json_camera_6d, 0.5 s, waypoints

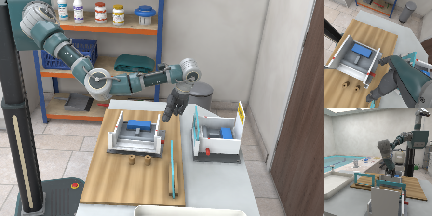R 13 41 1351, -40 92 2, 5 0 100, 96, tips 15 -12 123, 24 105 124, 7 106 125, -10 40 66, -22 39 59. Base. Camera 874, 5 -86 -51
{"arm": {"position": [0.013, 0.041, 1.351], "rotation": [-0.916, -0.397, 0.046, 0.051, -0.002, 0.999], "gripper": 0.096, "thumb": [0.015, -0.012, 0.123], "index": [0.024, 0.105, 0.124], "middle": [0.007, 0.106, 0.125], "ring": [-0.010, 0.040, 0.066], "little": [-0.022, 0.039, 0.059]}, "base": [0.000, 0.000, 0.000]}

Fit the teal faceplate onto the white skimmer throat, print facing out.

{"arm": {"position": [0.017, 0.053, 1.330], "rotation": [-0.900, -0.367, 0.234, 0.267, -0.042, 0.963], "gripper": 0.080, "thumb": [0.015, 0.003, 0.124], "index": [0.024, 0.093, 0.125], "middle": [0.007, 0.096, 0.125], "ring": [-0.010, 0.040, 0.065], "little": [-0.021, 0.039, 0.059]}, "base": [0.000, 0.000, 0.000]}
